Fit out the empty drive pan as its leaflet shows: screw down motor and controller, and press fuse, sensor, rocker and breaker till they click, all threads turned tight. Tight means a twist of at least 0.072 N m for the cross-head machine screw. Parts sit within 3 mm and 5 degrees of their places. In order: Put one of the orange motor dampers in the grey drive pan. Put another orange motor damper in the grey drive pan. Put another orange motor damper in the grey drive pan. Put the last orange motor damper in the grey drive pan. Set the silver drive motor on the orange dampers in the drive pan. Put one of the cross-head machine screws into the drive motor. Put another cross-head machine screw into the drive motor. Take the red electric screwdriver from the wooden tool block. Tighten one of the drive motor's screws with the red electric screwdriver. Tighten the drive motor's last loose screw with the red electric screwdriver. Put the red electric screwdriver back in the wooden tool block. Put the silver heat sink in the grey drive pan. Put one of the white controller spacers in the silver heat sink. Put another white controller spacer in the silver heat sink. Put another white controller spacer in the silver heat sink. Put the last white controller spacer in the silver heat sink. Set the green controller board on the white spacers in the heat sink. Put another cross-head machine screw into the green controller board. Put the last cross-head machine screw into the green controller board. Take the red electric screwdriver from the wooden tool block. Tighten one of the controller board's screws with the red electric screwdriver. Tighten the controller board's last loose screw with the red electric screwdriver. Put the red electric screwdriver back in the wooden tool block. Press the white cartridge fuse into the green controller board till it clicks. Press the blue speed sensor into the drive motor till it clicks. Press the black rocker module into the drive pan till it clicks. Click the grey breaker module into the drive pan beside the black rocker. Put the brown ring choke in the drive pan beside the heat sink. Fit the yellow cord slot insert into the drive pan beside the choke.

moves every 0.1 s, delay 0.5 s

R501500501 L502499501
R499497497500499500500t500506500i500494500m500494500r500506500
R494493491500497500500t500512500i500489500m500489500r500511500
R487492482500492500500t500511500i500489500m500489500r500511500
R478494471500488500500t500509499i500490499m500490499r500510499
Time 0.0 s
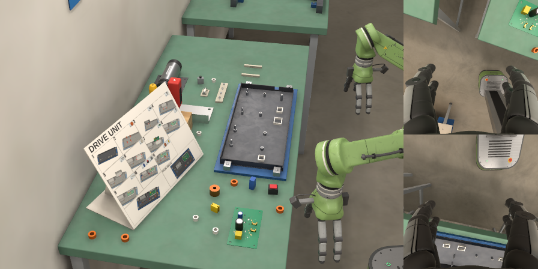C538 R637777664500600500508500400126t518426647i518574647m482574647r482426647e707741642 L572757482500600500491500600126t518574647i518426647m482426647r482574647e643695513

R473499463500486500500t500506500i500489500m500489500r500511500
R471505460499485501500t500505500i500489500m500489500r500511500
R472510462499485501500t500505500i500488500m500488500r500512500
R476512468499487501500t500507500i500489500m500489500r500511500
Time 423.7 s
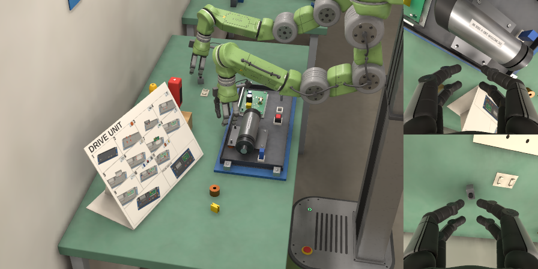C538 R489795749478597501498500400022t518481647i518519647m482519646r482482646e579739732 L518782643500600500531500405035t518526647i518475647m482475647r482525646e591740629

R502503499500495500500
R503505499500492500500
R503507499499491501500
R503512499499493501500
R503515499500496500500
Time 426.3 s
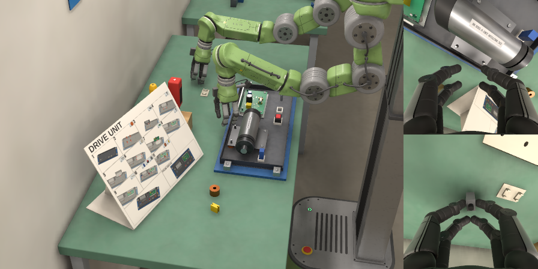C538 R490804748478597497512500401015t518485647i518516647m482506647r482492647e579740733 L518782643500600500531500405035t518526647i518475647m482475647r482525646e591740629

Rt500532479m500457463r500542465
Ri500455467
hold
hold
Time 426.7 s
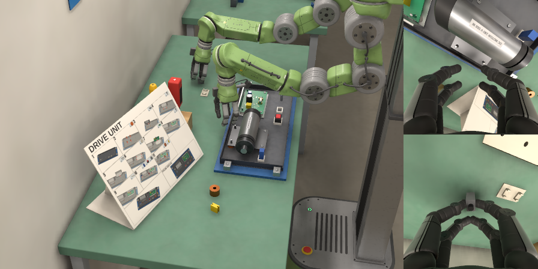C538 R490804748478597497512500401009t518488646i518513645m482504645r482495645e579740733 L518782643500600500531500405035t518526647i518475647m482475647r482525646e591740629

R501493500e499505500
R501485500e499504500
R502476499e497499500
R504468497500499500500e498496500 L501498500
R518472487500493500500
R532478477501487499500
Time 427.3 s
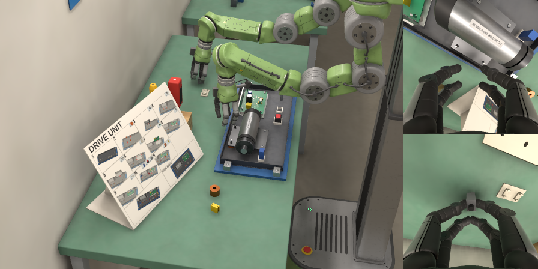C538 R490803748477597497512500401009t518489645i518514645m482504645r482495645e580741733 L518782643500600500531500405035t518526647i518475647m482475647r482525646e591741629

R540485471501483499500
R543490468500481499500
R544495468501481498500
R543496468501481498500
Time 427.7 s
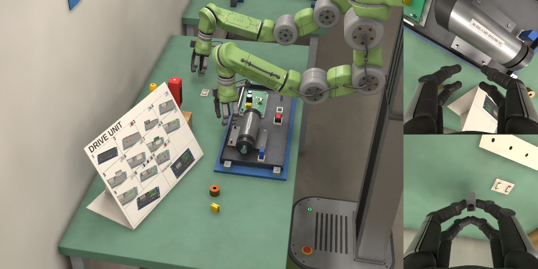C538 R495790745477597496519500402009t518489645i518514645m482504645r482495645e582743732 L518782643501600500531500405035t518526647i518475647m482475647r482525646e591741629

R543497468500481498500
R543497467500481499500
R543498467500480499500
R544499467500480499500
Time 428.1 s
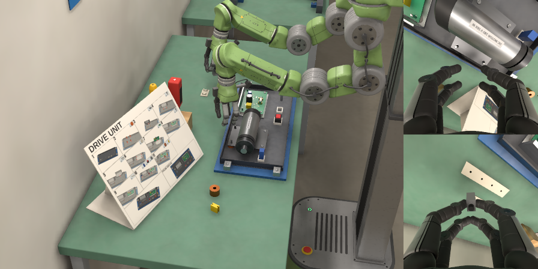C538 R511786733479597493541502409009t518489645i518514645m482504645r482495645e596752726 L518782643500600500531500405035t518526647i518475647m482475647r482525646e590741629

R544500467500480499500
R543502467499480500500
R542504466499480500500
R542506466499480499500
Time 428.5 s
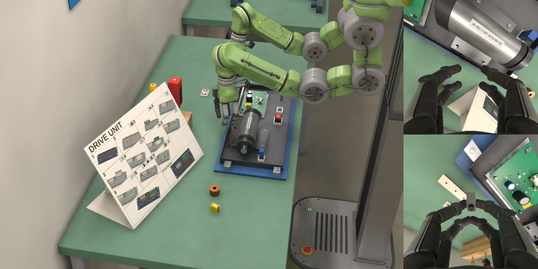C538 R531785717482598487568503426009t518489645i518514645m482504645r482495645e610756722 L518782643501600500531500405035t518526647i518475647m482475647r482525646e590741629

R542508466499480498500
R541510467499481498500e531498502 Le499501500
R537511471499484498500
R531511475498486498500
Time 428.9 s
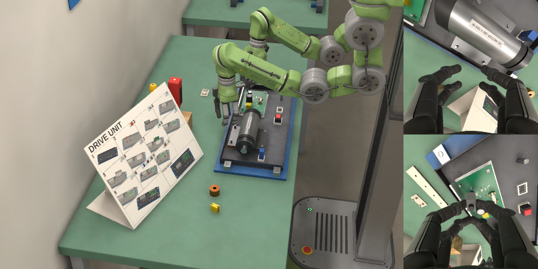C538 R547785705485597483584504446009t518489645i518514646m482504645r482495645e626759719 L518782643500600500531500405035t518526647i518475647m482475647r482525646e590741629

R523509482499490499500
R514506489499494499500
R507503495
hold
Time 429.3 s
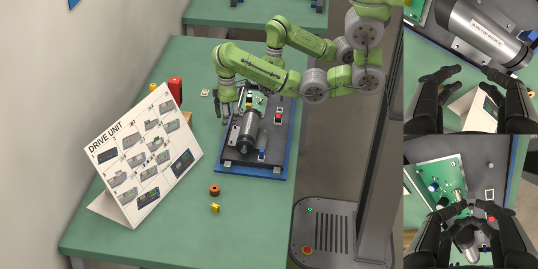C538 R564789691491598480595502470009t518489645i518514646m482504645r482495645e638758719 L518782643500600500531500405035t518526647i518475647m482475647r482525646e590741629

hold
hold
hold
hold
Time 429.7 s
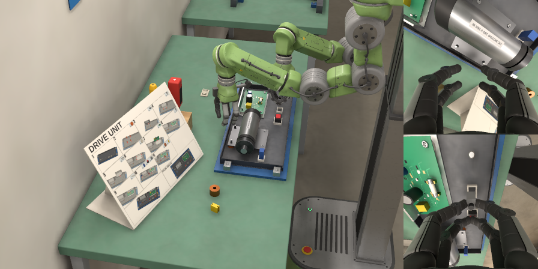C538 R571792685495597478598500480009t518489645i518514646m482504645r482495645e642759721 L518782643500600500531500405035t518526647i518475647m482475647r482525646e590741629

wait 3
R501501499
R501503499
R501504500
R501505500500501500500
R502505500
R501505500
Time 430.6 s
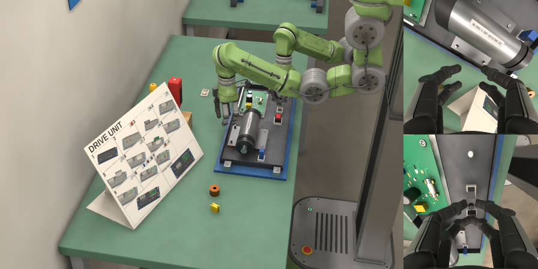C538 R571792685495597477598500480009t518489645i518514646m482504645r482495645e642759721 L518782643500600500531500405035t518526647i518475647m482475647r482525646e590741629

R501505500
R501505499
R501505500500501501500
R501505500
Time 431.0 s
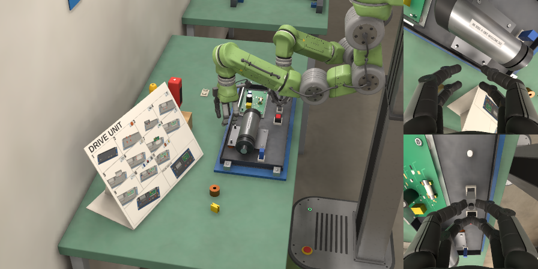C538 R571794685495597477598500479009t518489645i518514646m482504645r482495645e643760721 L518782643500600500531500405035t518526647i518475647m482475647r482525646e590741629

R502505500
R502504500
R502506501t500531481i500454466
R503507501
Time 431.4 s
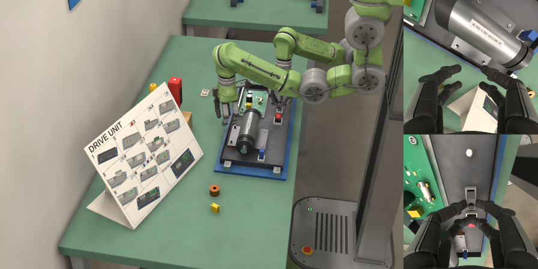C538 R571797685495597478598500479009t518489645i518514646m482504645r482495645e644761721 L518782643500600500531500405035t518526647i518475647m482475647r482525646e590741629

R500499500
R500498499
hold
R501499500
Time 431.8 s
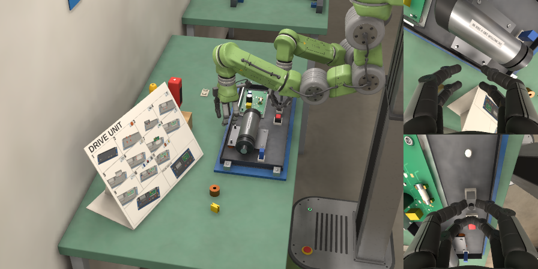C538 R571798685494597478598501478009t518489645i518514645m482504645r482495645e644761721 L518782643500600500531500405035t518526647i518475647m482475647r482525646e590741629

hold
hold
R501501500
R501503500
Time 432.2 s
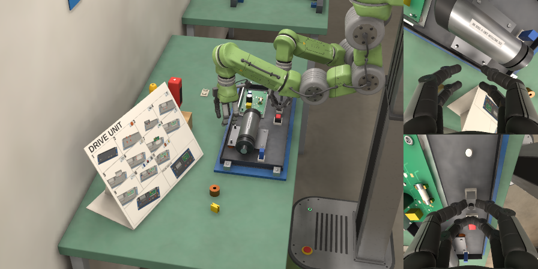C538 R571798685495597478598500478009t519489645i518514646m482504645r482495645e644761721 L518782643500600500531500405035t518526647i518475647m482475647r482525646e590741629

R502505500
R502507500
R501508501
R501509501500500499500
R502511501
R502510500
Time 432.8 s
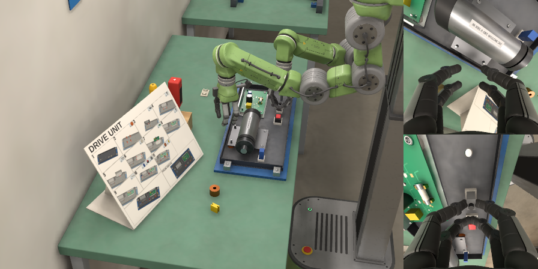C538 R571798685494597478598501478009t518489645i518514645m482504645r482495645e644761721 L518782643500600500531500405035t518526647i518475647m482475647r482525646e590741629

R502510499t500532480i500455468
R501499500
hold
hold
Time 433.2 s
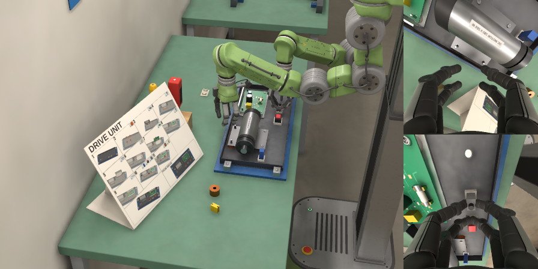C538 R571800685494597478598501478009t518489645i518514645m482504645r482495645e644762721 L518782643500600500531500405035t518526647i518475647m482475647r482525646e590741629

hold
hold
hold
R502501499
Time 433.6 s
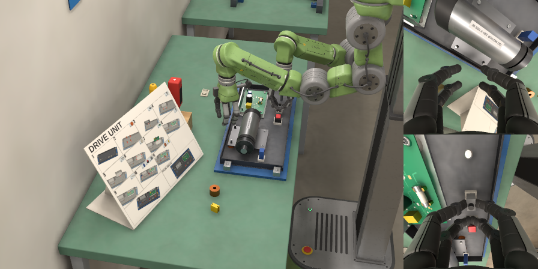C538 R571799685495597478598500478009t518489645i518514645m482504645r482495645e644762721 L518782643500600500531500405035t518526647i518475647m482475647r482525646e590741629

R503501499
hold
Rt500525486i500464478m500465475r500534476
Rt500509497i500486495m500486494r500513494
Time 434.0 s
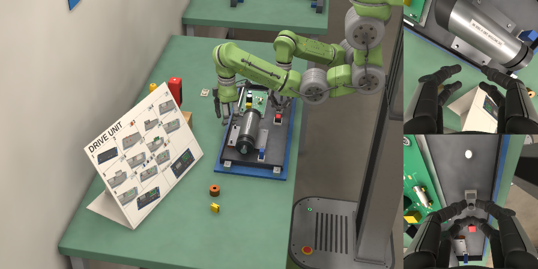C538 R571799685495597478598500478009t518489645i518513645m482504645r482495645e644762721 L518782643500600500531500405035t518526647i518475647m482475647r482525646e590741629

Rt500499500i500500501m500500501r500500501
Rt500499500i500501500m500501500r500499500
Rt500499499i500502500m500501499r500499499
R501501499t500499500i500502500m500501499r500499499
Rt500498499i500504500m500502499r500498499
Ri500502500
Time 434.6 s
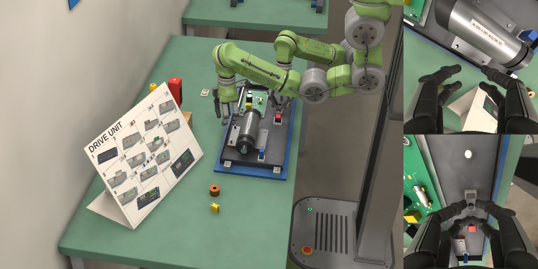C538 R571799685495597478598500478011t518487646i518514646m482505647r482494646e645762721 L518782643500600500531500405035t518526647i518475647m482475647r482525646e590741629

Ri500500499
Rt500500501i500498500m500505501r500495501
Ri500499500m500508501r500493501
Ri500500501m500508501r500493501
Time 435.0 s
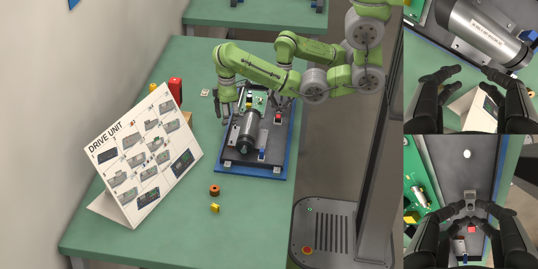C538 R571800685495597478598500478017t518484646i518517646m482507646r482492645e645762721 L518782643500600500531500405035t518526647i518475647m482475647r482525646e590741629

hold
hold
R501493500t500499500 L499496493t500502500i500497500m500497500r500503500
R501486500 L497492484500501501500
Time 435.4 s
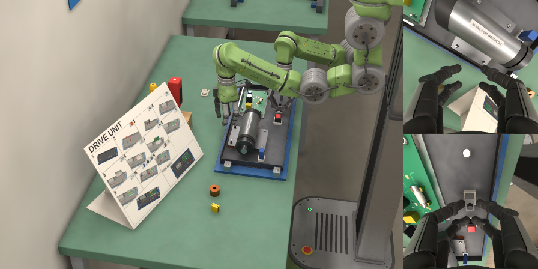C538 R571800685495597478598500478018t518483646i518517646m482510646r482489645e645762721 L518782643500600500531500405035t518526647i518475647m482475647r482525646e590741629

R500480503501501500500i500501500 L494491471499503502500
R497477509501503499500 L492493460499503503500
R490483524502508498500 L490497452499503503500
R483493538504514497500 L489503449499504503500
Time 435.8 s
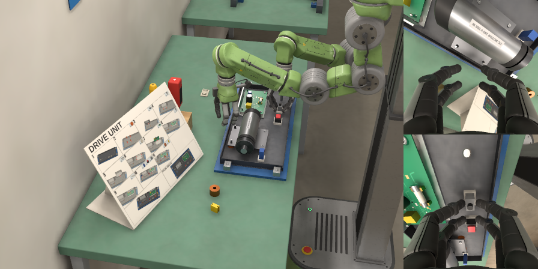C538 R571799685495597478598500478018t518483646i518517647m482517647r482483646e644761721 L517781642500600500531500405036t518526647i518474647m482474647r482526646e590741628

R479498545504516496500 L488507449499504503500
R479499547504517496500 L489510450499504503500
R481499549505517497500 L489512451499504504500
R483498549505516497500 L490513451498503504500
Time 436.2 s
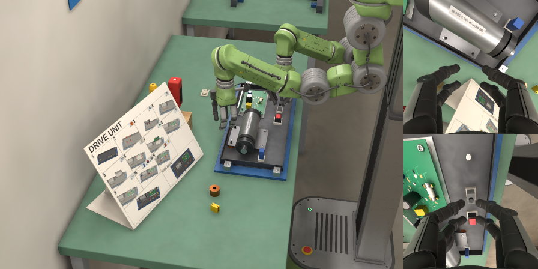C538 R569790690495598479596499472019t518482646i518518647m482517647r482483646e642758720 L514779626497600500527501404040t518528647i518472647m482472647r482528646e589740624

R486497550505516497500 L490515451498503504500
R490497551505516498500 L490517453499504503500
R494496552505516498500 L491519459499503503500
R498495552504516498500 L493518467499502503500e495501487
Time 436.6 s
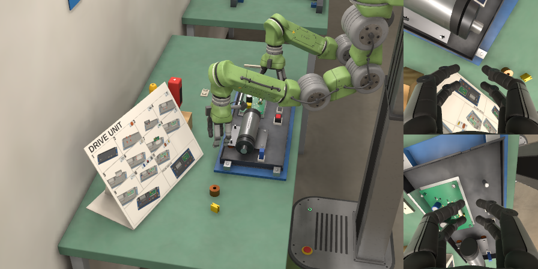C538 R561790708496599485588496452020t518482646i518518647m482517647r482483646e635756720 L509782606493600500522501402040t518528647i518472647m482472647r482528646e586742617

R501494552503515498500 L496515478499502503500
R505494553503515498500 L498510487
R508494552503515499500 L500505496
R510494551502515499500
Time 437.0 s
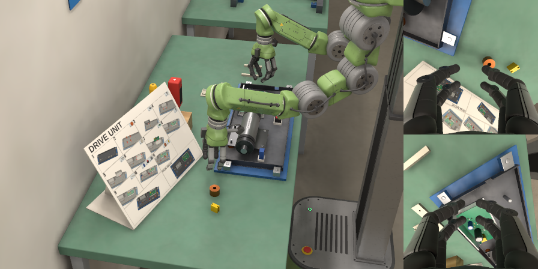C538 R555789733498600492571496430020t518482646i518518647m482517647r482483646e627752722 L503791583489599499516501401040t518528647i518472647m482472647r482528646e582743609

R511494551502516499500 L501499501
R513494551502516499500
R514494550502516499500
R515494549502517499500
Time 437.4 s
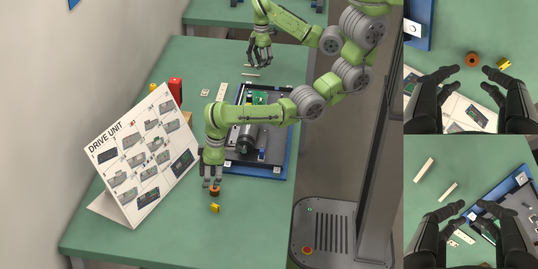C538 R556786752499600495556496417020t518482646i518518647m482517647r482483646e623749727 L502796576487599499514501401040t518528647i518472647m482472647r482528646e581743606

R515495544503516499500
R513496537503514500500
R510497526502510500500
R506498515501507500500
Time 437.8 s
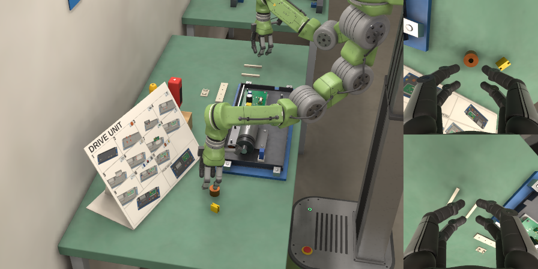C538 R561784774499600497535497406020t518482646i518518647m482517647r482483646e620746735 L502796576486599499514500401040t518528647i518472647m482472647r482528646e581743606

R503499506
R502499502
R501498500501500500500
hold
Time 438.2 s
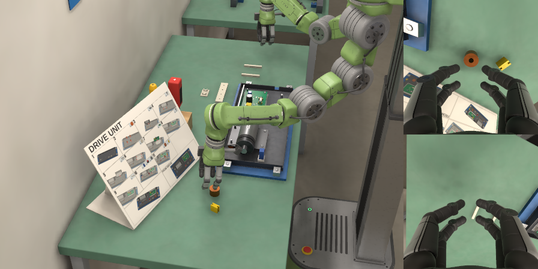C538 R566782793500600499512499401020t518482646i518518647m482517647r482483646e618745742 L502796576486599498514500401040t518528647i518472647m482472647r482528646e581744607

hold
R501500500
hold
hold
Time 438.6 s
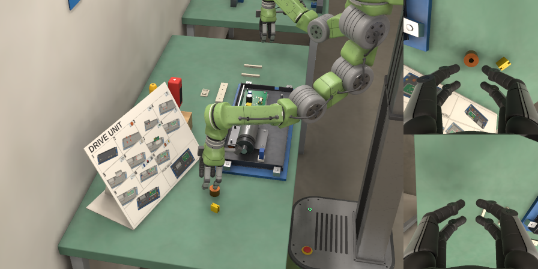C538 R567782795500600500509500400020t518482646i518518647m482517647r482483646e617745743 L502796576486599498514500401040t518528647i518472647m482472647r482528646e581744607

L502506500e500508500
L503513500e502510501
L503518500e502507501
L502518500
L502516500
